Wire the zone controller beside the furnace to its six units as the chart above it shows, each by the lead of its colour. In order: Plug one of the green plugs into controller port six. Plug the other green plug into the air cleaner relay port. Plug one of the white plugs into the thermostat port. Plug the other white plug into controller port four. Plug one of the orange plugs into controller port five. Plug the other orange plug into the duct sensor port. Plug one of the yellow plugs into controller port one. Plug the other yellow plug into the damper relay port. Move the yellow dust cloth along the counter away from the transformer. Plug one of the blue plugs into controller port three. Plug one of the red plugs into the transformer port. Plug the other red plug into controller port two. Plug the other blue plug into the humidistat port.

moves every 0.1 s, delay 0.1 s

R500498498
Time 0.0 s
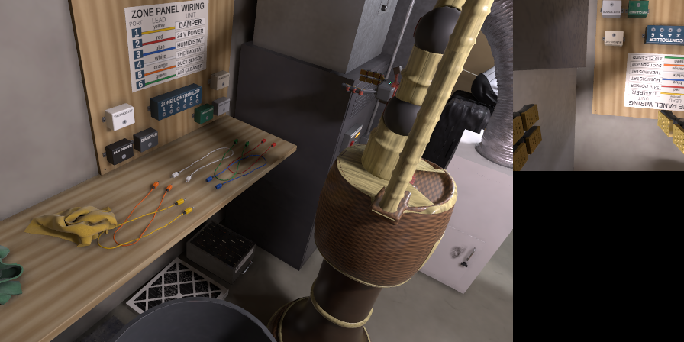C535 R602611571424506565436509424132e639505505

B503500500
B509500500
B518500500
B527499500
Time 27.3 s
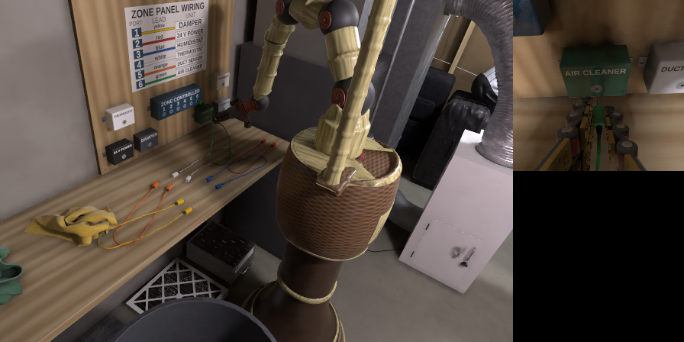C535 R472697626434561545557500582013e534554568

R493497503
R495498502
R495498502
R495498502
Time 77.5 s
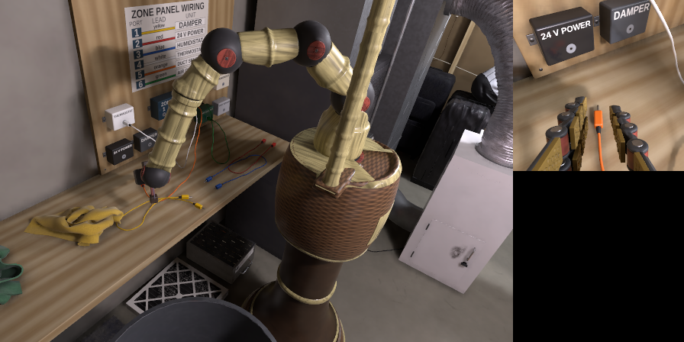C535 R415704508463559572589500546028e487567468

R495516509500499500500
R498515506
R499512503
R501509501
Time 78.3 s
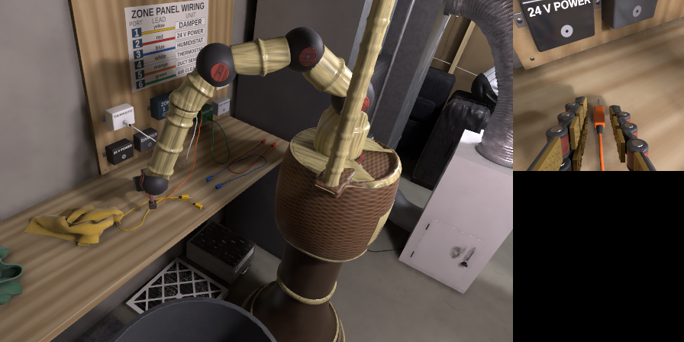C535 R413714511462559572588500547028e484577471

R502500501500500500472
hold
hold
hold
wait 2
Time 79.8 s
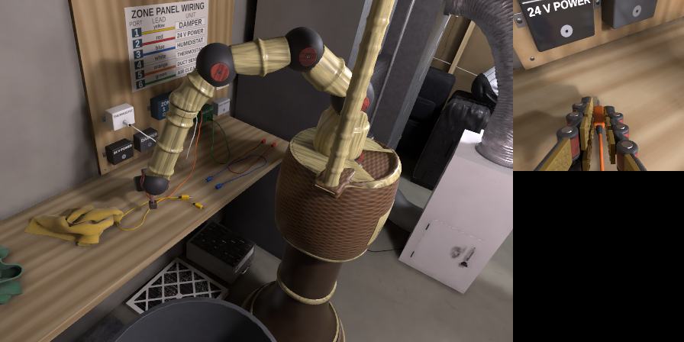C535 R413713511462559571588500547013e484576470

R519453490500496500500
R524452486500496500500
R528455485501496500500
R533459488501496500500
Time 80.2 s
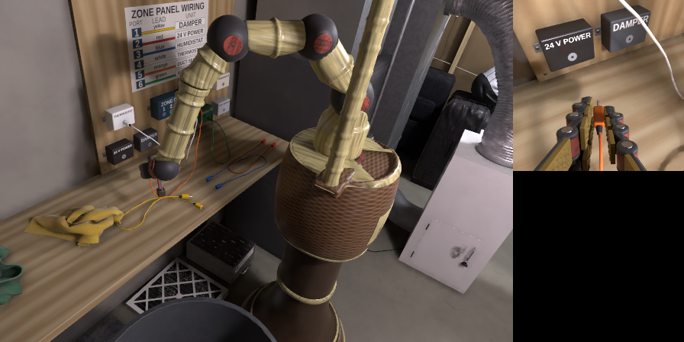C535 R420695506457559568585501552013e492557469

R537464495501495500500
R539471511500495499500
R539479526500496499500
R536488538500496500500
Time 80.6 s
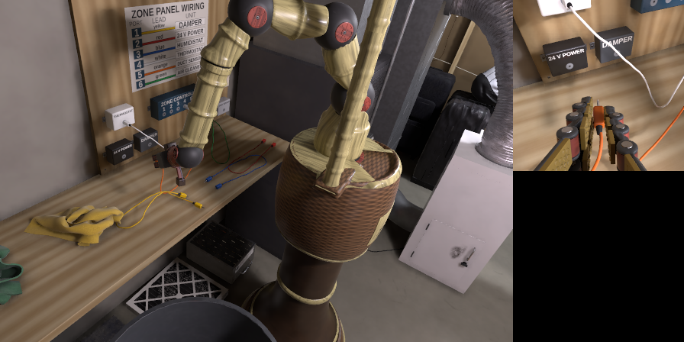C535 R434680504452559565581500559013e503540469

R533494543501495500500
R531497544501495500500
R530497544500495500500
R531497544500496500500
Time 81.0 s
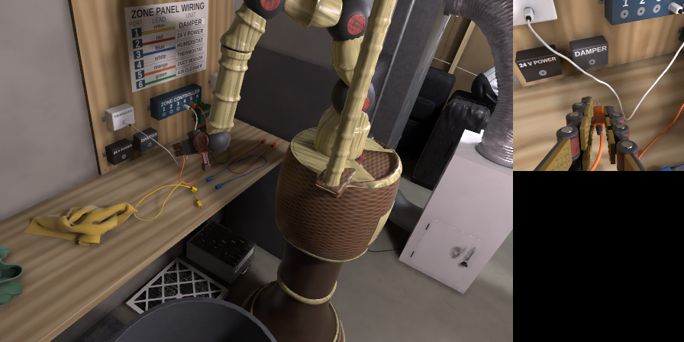C535 R449677520448559562576500565013e510534481

R531497544501496500500
R530497543501496501500
R528498541500496501500
R524498534500497500500
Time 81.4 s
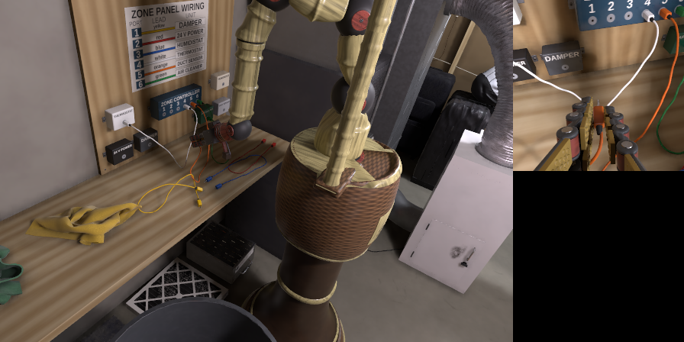C535 R462677538444559558572500570013e515532497

R518498525
R510498513
hold
Re505503500
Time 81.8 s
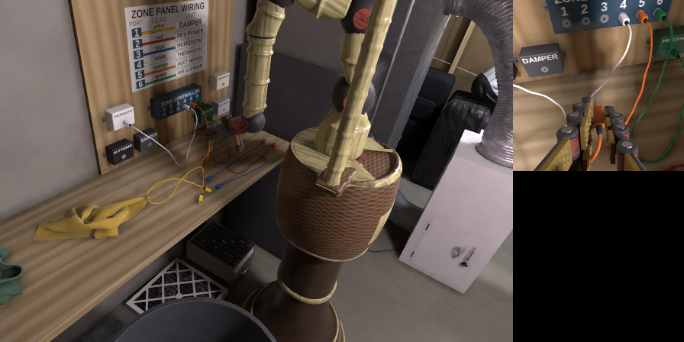C535 R470677549442559556570500572013e520531507

hold
R502498501
hold
hold
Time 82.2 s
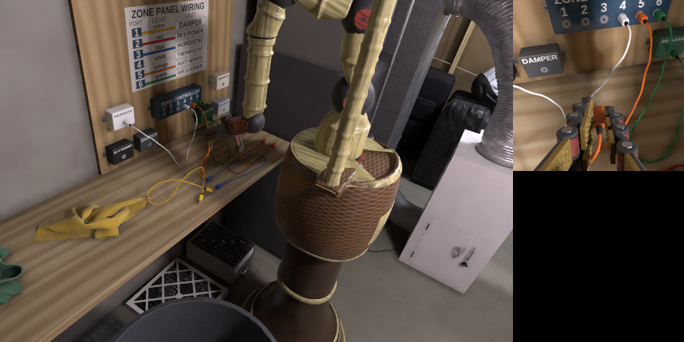C535 R470677549442559556570500572013e520531507

hold
R502498500
hold
hold
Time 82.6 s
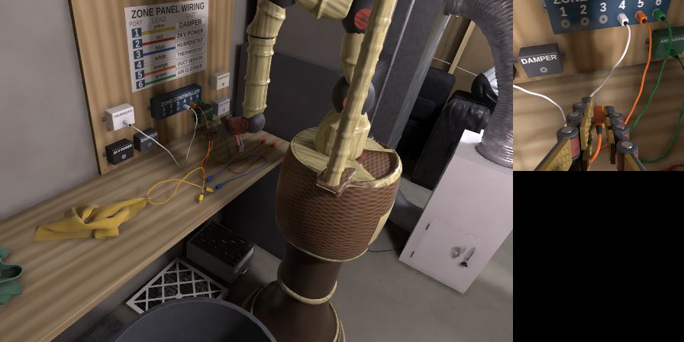C535 R470677549442559556570500571013e520531507

hold
R500485499
R498470498500499500500
R496455497
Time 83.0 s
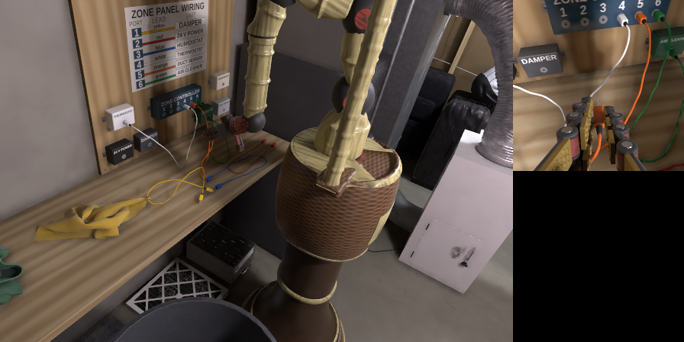C535 R470676549442559556570500572013e522530506

R496448497500499500500
R495444496
R494443496500499500500
R495443499500498500500
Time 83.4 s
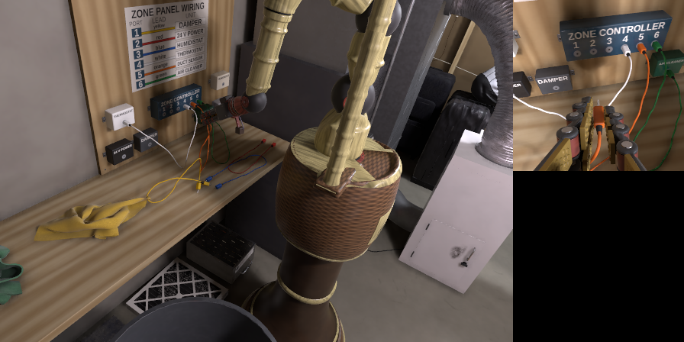C535 R468658547441559555569500573013e537513502

R497444505
R504451518500499501500
R512461532500499501500
R519478543500498500500
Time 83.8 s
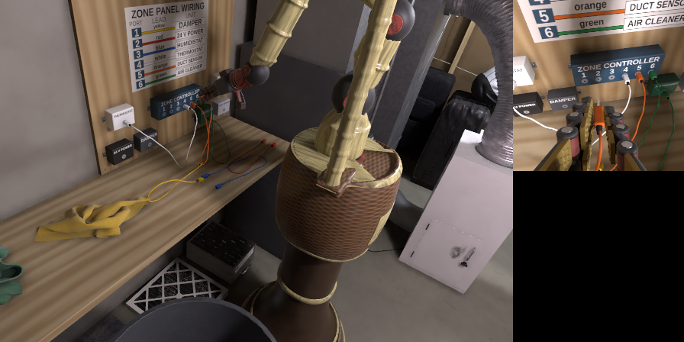C535 R466632549440559554567500574013e557499500

R523493548501499500500
R524504550
R524508549501499500500
R524512548
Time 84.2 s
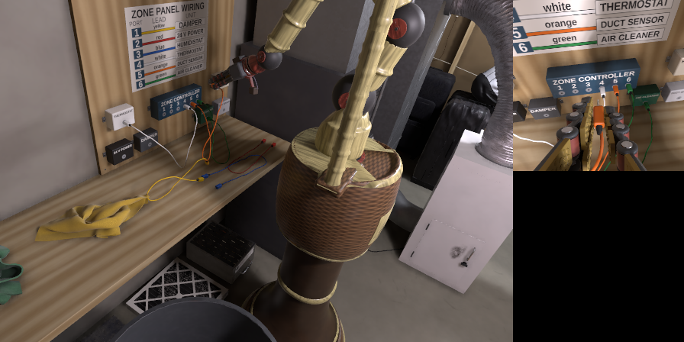C535 R476628568438559552565500576013e566498503

R524515548500499500500
R523519548
R522521547501499501500
R521524546501499500500
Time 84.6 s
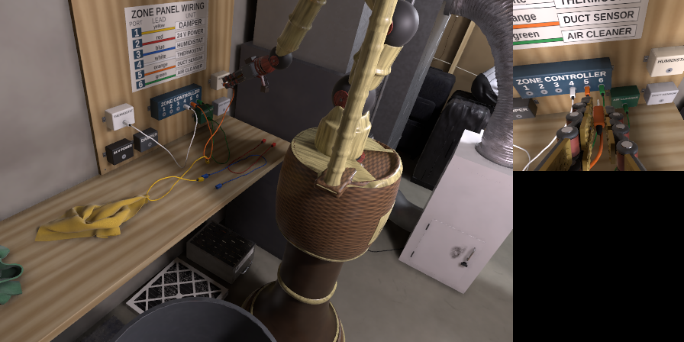C535 R485634586437559551563500578013e564502514

R520527544
R518530542500499500500
R517533541
R517533541501499500500
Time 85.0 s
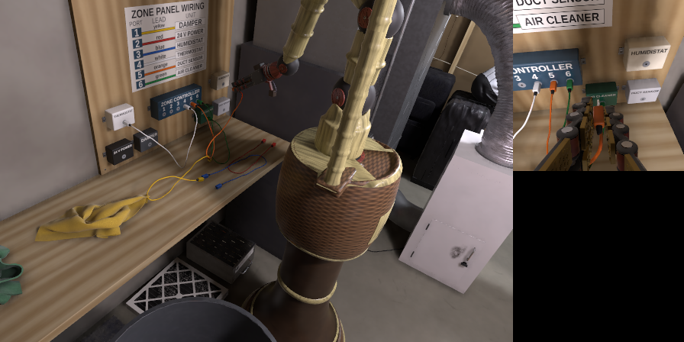C535 R495647607436559549561500579013e561510534

R517533540501499500500
R515533539
R513534539501499500500
R507536538
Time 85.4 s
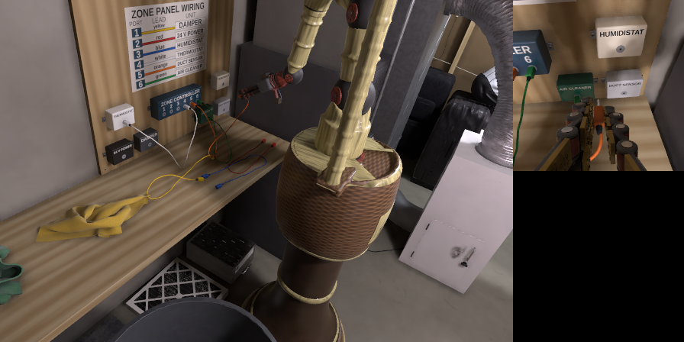C535 R503662624435559548559501580013e561523553

R501538537500499500500
R492540534
R484541530501499499500
R476540524
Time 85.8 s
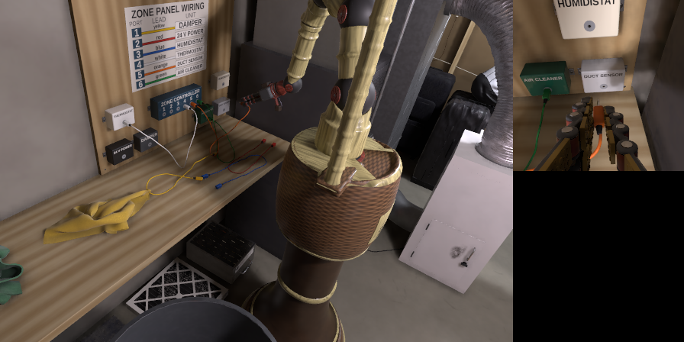C535 R505676638434559546558501582013e561540570

R472537520501499500500
R475529515
R481520509
R489509504
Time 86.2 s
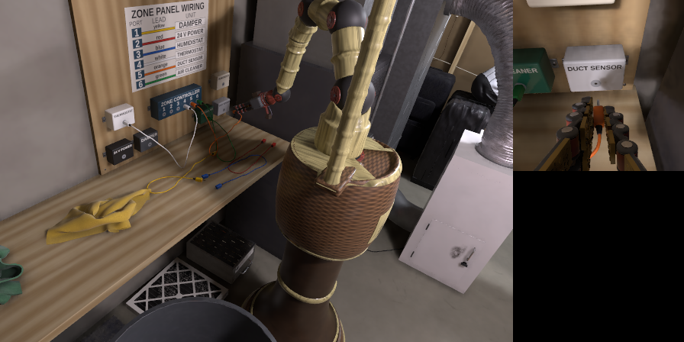C535 R495695650433559545556500583013e554557579

hold
hold
hold
hold
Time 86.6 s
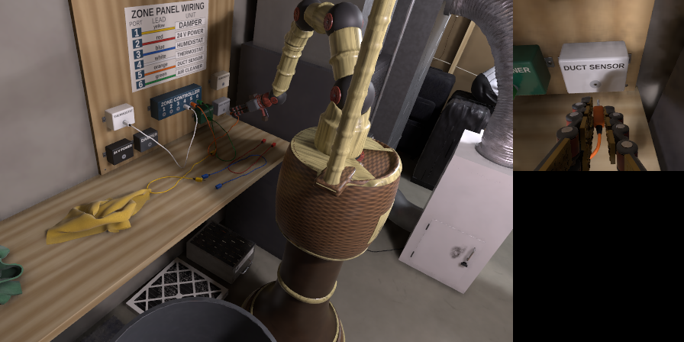C535 R493698652433559546556500583013e552560580

hold
R499498498
R498497497
hold
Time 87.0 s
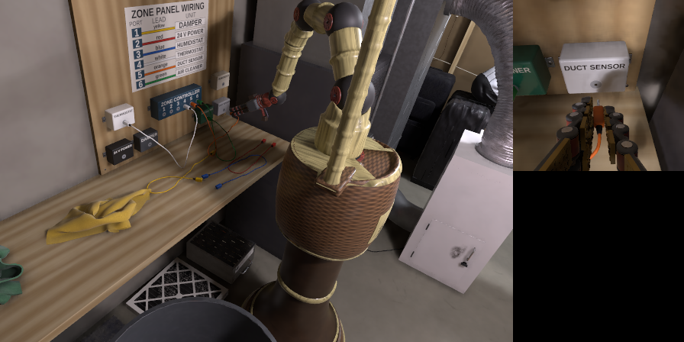C535 R492698652433559546556500583013e552560580

hold
hold
hold
R497497500
R494495502
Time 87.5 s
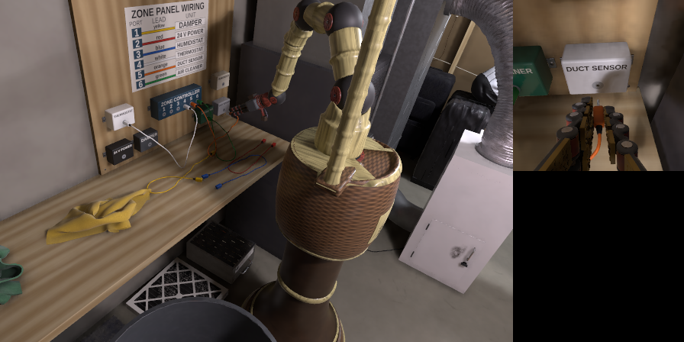C535 R492698651433559546556500583013e552560580

R492495503
R492496503
R493497503
R493498503
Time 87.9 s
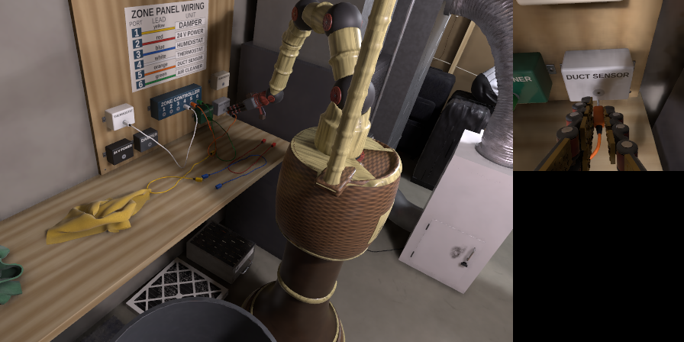C535 R489697653433559546556500583013e550560580

R494498503
R495498502
R495497501
R495498501
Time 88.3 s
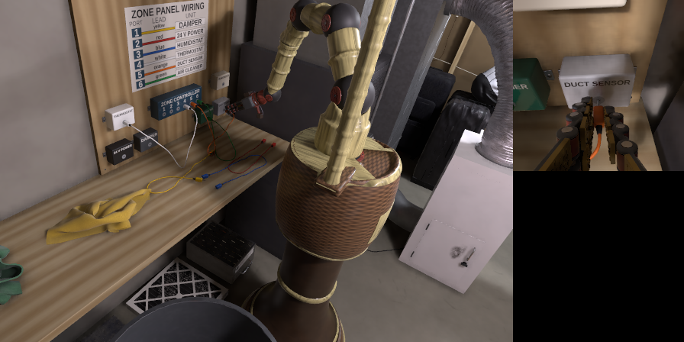C535 R486697655433559546556500583013e549561580

hold
hold
hold
hold
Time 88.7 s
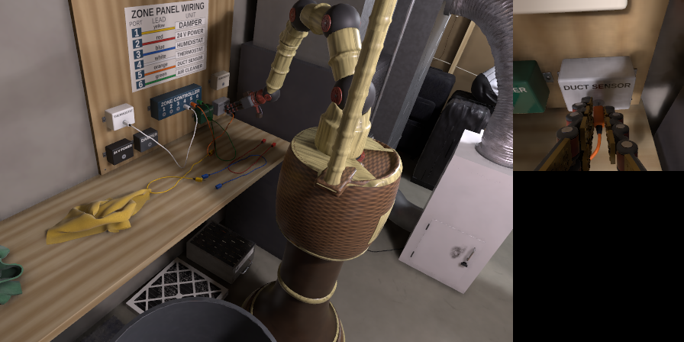C535 R486697656433559546557500582013e548561580

hold
R497498500
R494498501501499502500
R492498503502499503500
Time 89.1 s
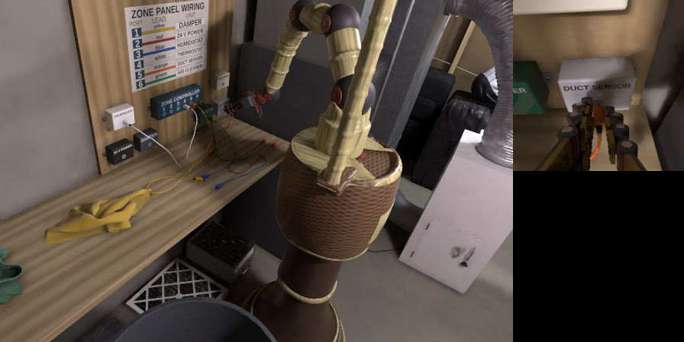C535 R485697656433559546557500582013e548561580

R491498504502499504500
R490497504502499504500
R490497504
R492497503502500502500
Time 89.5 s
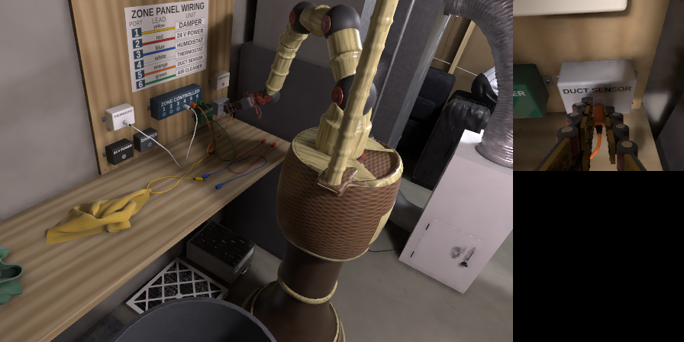C535 R484697657431556546556501583013e547564581

hold
hold
R495497502
R498497500
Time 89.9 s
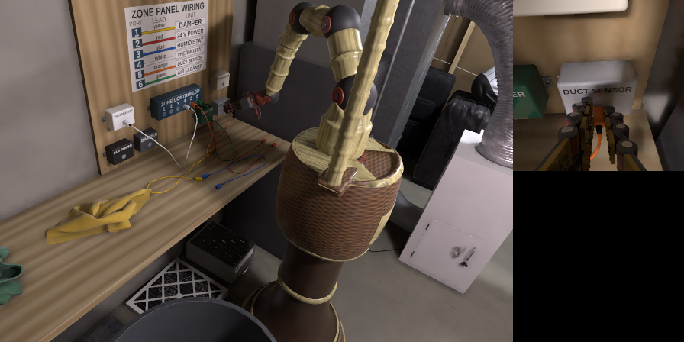C535 R484697657432556547557500582013e547564581

R499497499
R500497498
hold
hold
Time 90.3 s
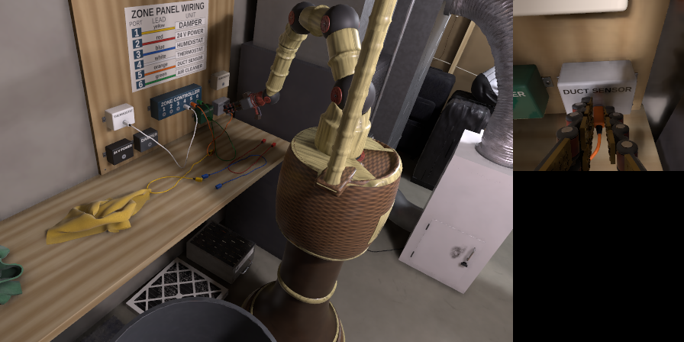C535 R484697657431555547557500582013e548564581

R500497498501499501515
hold
hold
hold
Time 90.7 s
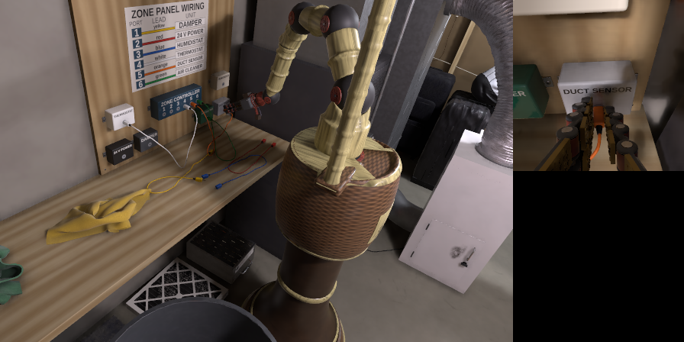C535 R484697657431554547556500583013e548564581

hold
hold
hold
hold
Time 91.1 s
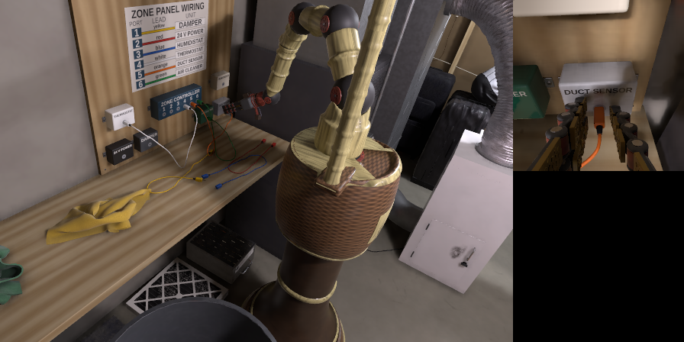C535 R484697657430554547556500583028e548564581

hold
hold
hold
R501498498
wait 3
R511492492499502499500
R522486485498504498500
R528483482496508495500
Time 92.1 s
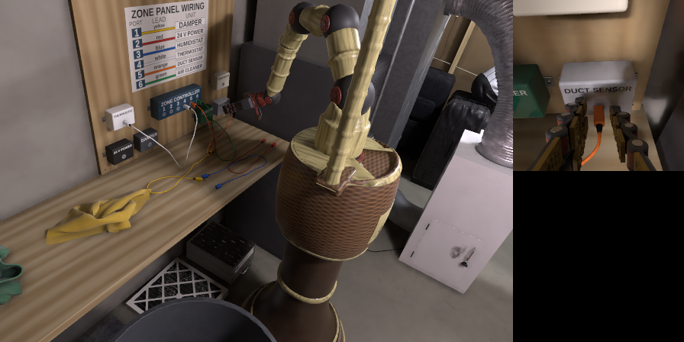C535 R484697656430554547556500583028e549562580

R528484483494512491500
R526486484492513489500
R523487485491513489500
R523488486490514489500
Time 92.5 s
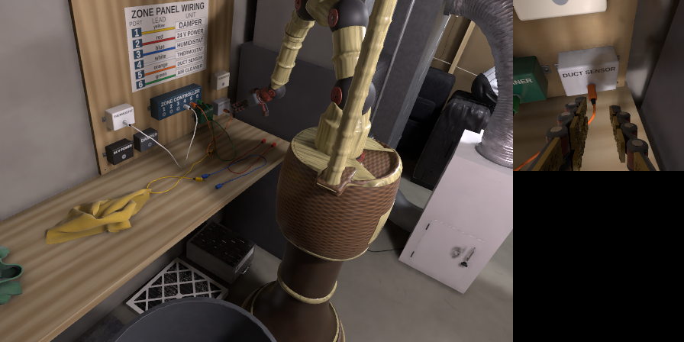C535 R496691649442563552567500574028e550548573

R522488485490514490500
R521487482489513490500
R520488479488513491500
R516488476487512491500
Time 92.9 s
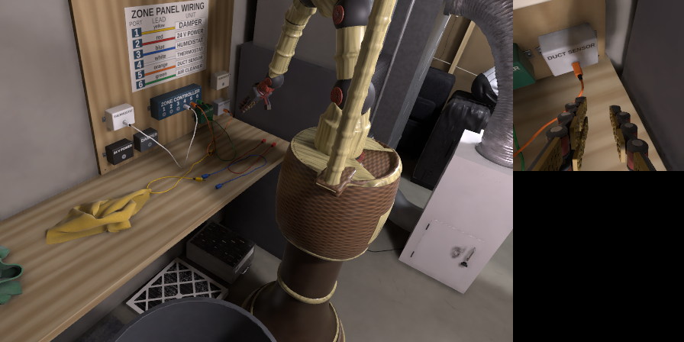C535 R505687642462577550580500560028e550537564

R513490473487510490500
R506492472486505490500
R501494471485500491500
R497497472485497491500
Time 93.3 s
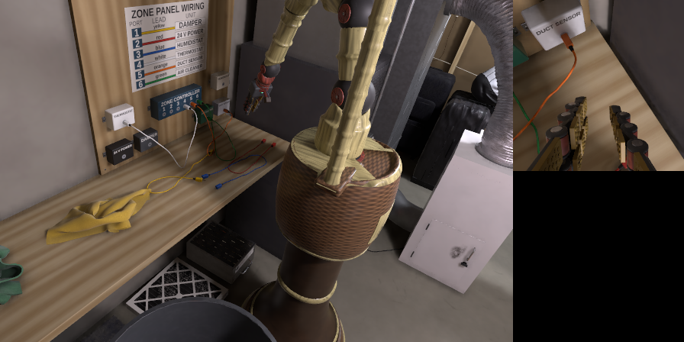C535 R510683632479589539588500547028e549529556

R493499471484496490500
R492499471484495489500
R490499470484495490500
R487500467488502493500
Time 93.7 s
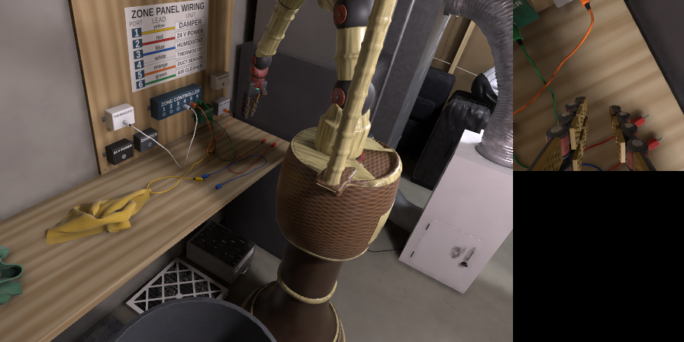C535 R508682619492599515586499551028e544527557

R484500462495511497500
R483500459499517500500
R483500458501519501500
R483500458501519501500
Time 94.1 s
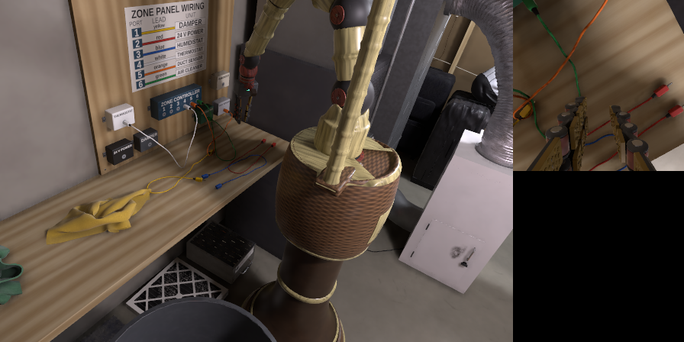C535 R501683605498600505591499541028e538526552

R483501458501519501500
R482501459501519501500
R482501458501519501500
R482500457501519501500
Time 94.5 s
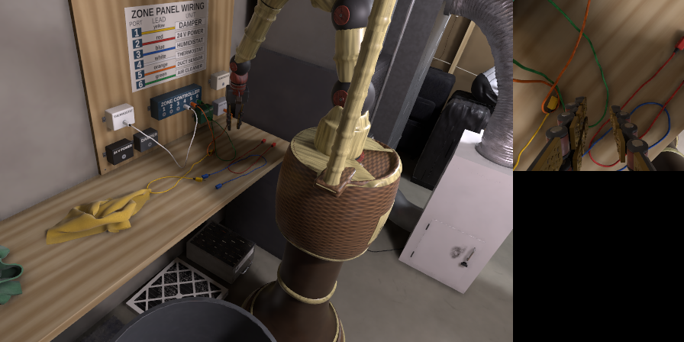C535 R492684588500600508599499514028e532525543

R483501456501519501500
R484501460506515500500
R486500465512509500500
R487500468516504499500
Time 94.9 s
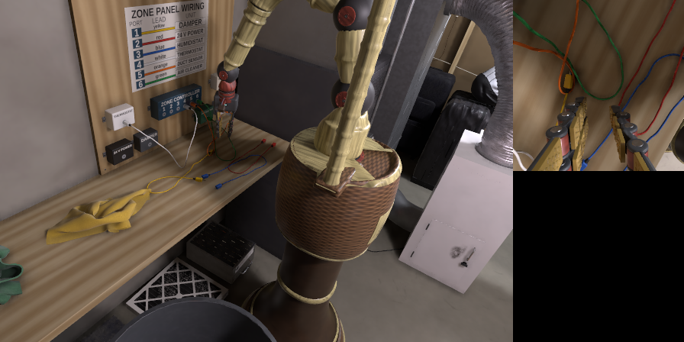C535 R484685571503599514599499488028e526525531

R487501468518503499500
R486503470518504498500
R484505472518504498500
R482510477518504498500
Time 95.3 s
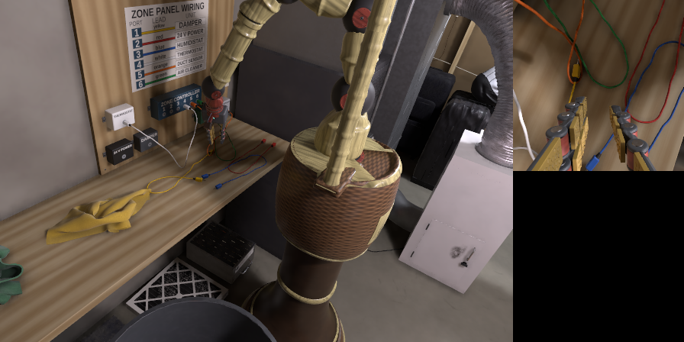C535 R477685558508592538598499482028e523531513

R481516482518505498500
R483520490517506497500
R484522499516508497500
R488521505514508497500
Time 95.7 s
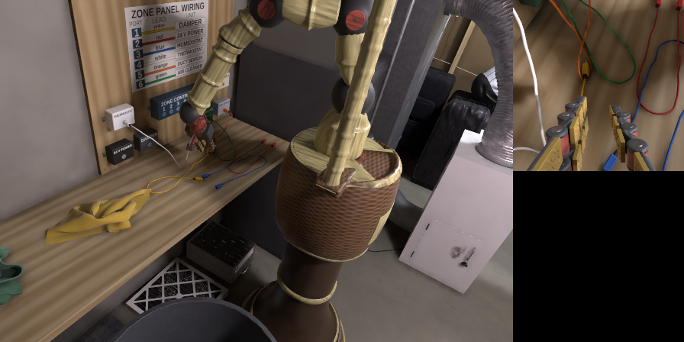C535 R468692550516578560597499475028e511547502

R490518507511506498500
R495511506506503499500
R499504503502501500500
hold
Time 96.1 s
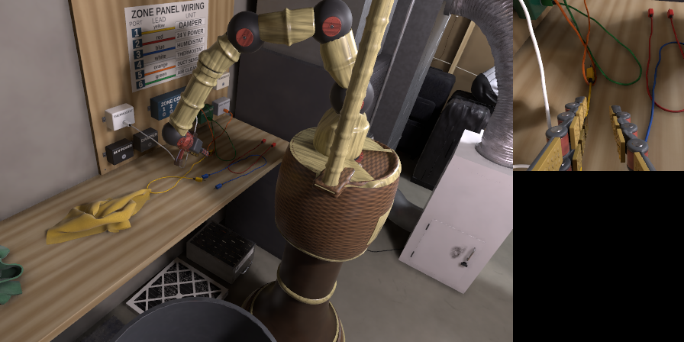C535 R463700553526567570594499466028e500563499

R502498500
hold
hold
hold
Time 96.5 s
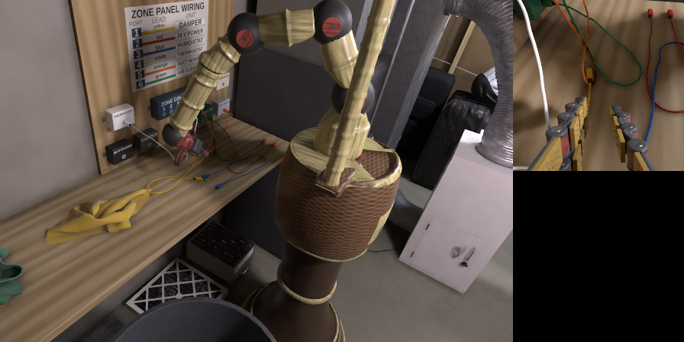C535 R463700553526567570594500466028e500563499

R501499502
hold
hold
hold
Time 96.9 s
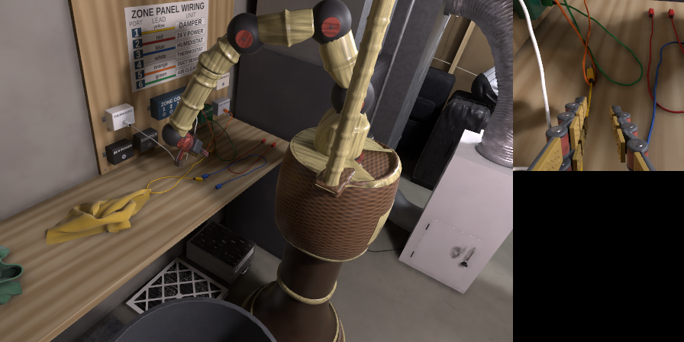C535 R463700553526567570594500466028e500563500

R500501505495501502500
R499504509490501504500
R498505514486502505500
R499506514483502506500
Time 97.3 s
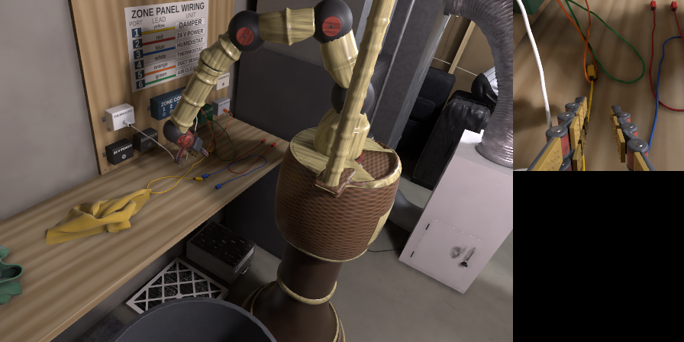C535 R463701555524572565594500465028e501561503

R497506515482503506500
R498507514482503506500
R498509512482502507500
R498510510484502507500
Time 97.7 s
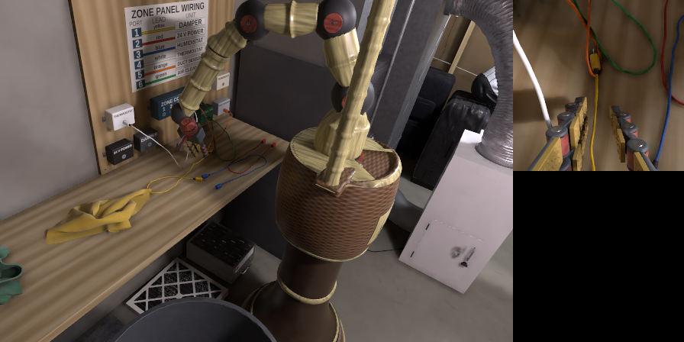C535 R462705561519588544592499461028e504556514

R499513507489502505500
R500515503494501503500
R501514500
R501508500
